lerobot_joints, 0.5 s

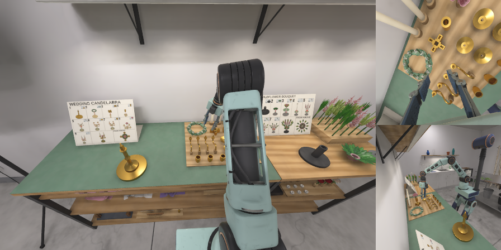R joints -3 39 -17 82 24 57 22, 629 -37 150, 13 14 -98, -68 -71 -19, 54. Torso joints 390. Base. Camera 5 132 676, 76 -3 -64, -4 -100 0
{"j1.pos": -3.5, "j2.pos": 38.9, "j3.pos": -17.1, "j4.pos": 81.8, "j5.pos": 24.0, "j6.pos": 56.8, "j7.pos": 21.7, "grip.pos": 39, "t1.pos": 390.4, "forward.pos": 0.0, "left.pos": 0.0, "turn_left.pos": 0.0}

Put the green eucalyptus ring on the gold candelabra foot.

{"j1.pos": -5.7, "j2.pos": 47.3, "j3.pos": -17.1, "j4.pos": 77.6, "j5.pos": 28.9, "j6.pos": 48.9, "j7.pos": 32.6, "grip.pos": 39, "t1.pos": 390.4, "forward.pos": 0.0, "left.pos": 0.0, "turn_left.pos": 0.0}
